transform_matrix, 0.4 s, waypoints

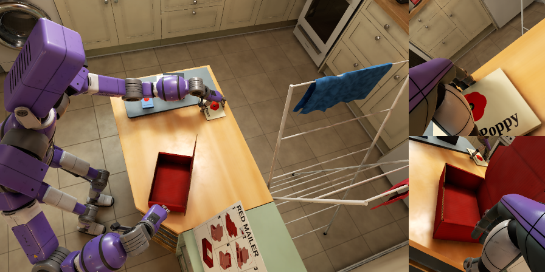R 477 -182 920, -3 8 -100, 42 91 6, 31, tips 15 24 124, 21 70 125, 4 70 125, -12 71 122. L 645 454 815, -1 5 -100, -90 -44 -2, 96, tips 15 12 123, 21 -106 124, 4 -107 124, -13 -105 121. Base. Camera 580 -431 1986, 3 51 -86, 99 12 11
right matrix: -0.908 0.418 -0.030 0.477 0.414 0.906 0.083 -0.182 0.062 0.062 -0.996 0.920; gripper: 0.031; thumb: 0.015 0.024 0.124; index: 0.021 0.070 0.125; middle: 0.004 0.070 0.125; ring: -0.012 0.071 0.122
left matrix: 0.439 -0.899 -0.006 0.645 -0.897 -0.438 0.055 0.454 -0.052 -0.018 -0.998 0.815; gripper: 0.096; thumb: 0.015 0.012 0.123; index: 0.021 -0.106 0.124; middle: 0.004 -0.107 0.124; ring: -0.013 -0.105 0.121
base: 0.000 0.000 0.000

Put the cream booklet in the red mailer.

right matrix: -0.908 0.418 -0.030 0.477 0.414 0.906 0.082 -0.182 0.062 0.062 -0.996 0.920; ring: -0.012 0.072 0.122
left matrix: 0.435 -0.900 -0.006 0.645 -0.899 -0.435 0.055 0.453 -0.052 -0.019 -0.998 0.864; gripper: 0.087; thumb: 0.015 -0.009 0.127; index: 0.020 -0.092 0.127; middle: 0.004 -0.098 0.126; ring: -0.012 -0.101 0.122
